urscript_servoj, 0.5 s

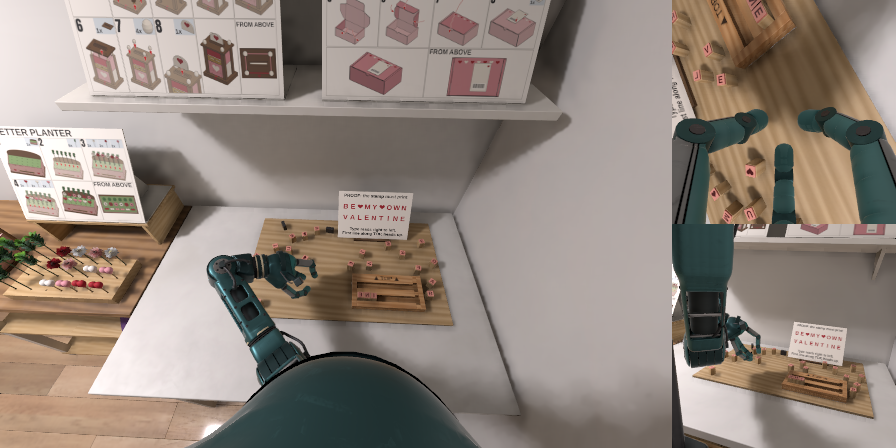R joints -45 22 82 -79 -112 -105, 454 125 106, 19 -54 -82, -43 71 -56, 31, tips 0 -25 152, 20 12 152, -20 12 152. Torso joints 674. Base. Camera 107 8 785, 64 6 -76, 9 -100 0
servoj([-0.7835, 0.3837, 1.4349, -1.3730, -1.9483, -1.8291])
rq_move(201)
set_thumb([0.000, -0.025, 0.152])
set_index([0.020, 0.012, 0.152])
set_middle([-0.020, 0.012, 0.152])
set_torso([0.674])
set_base([0.000, 0.000, 0.0000])

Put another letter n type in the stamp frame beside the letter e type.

servoj([-0.7801, 0.3810, 1.4411, -1.3730, -1.9456, -1.8328])
rq_move(200)
set_middle([-0.021, 0.012, 0.153])
set_base([0.001, 0.000, 0.0533])
